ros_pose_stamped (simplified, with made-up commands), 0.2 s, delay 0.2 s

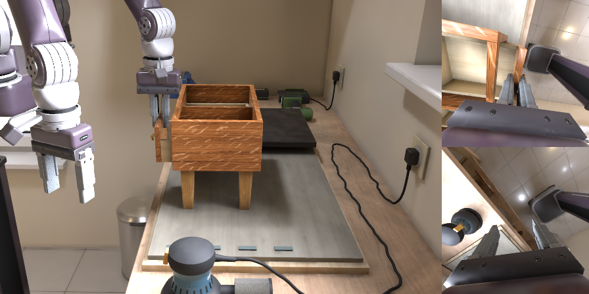R 288 -420 208, -1 0 -100, -91 42 0, 70. L 414 -127 232, -1 0 -100, -100 0 1, 13. Base. Camera 558 -1119 589, 0 92 -39, 100 1 1
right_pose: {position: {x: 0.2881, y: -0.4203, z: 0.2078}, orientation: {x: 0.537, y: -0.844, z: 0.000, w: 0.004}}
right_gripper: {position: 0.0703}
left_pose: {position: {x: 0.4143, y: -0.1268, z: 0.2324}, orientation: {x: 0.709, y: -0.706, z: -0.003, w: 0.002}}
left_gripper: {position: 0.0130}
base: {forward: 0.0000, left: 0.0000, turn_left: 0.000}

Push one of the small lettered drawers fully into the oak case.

left_pose: {position: {x: 0.4142, y: -0.1270, z: 0.2326}, orientation: {x: 0.708, y: -0.706, z: -0.003, w: 0.001}}
left_gripper: {position: 0.0279}
